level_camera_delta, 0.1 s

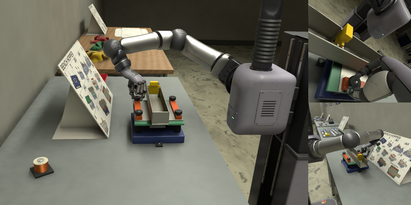R -50 413 1053, 0 100 0, 90 -1 -43, 11, tips 13 23 104, 13 56 105, 5 38 53, -8 36 47. Base. Camera 522, 1 38 92, 100 -4 0

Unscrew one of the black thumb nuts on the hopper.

R500498500500528500501t500498500i500502500m500500500r500500500 B500500500
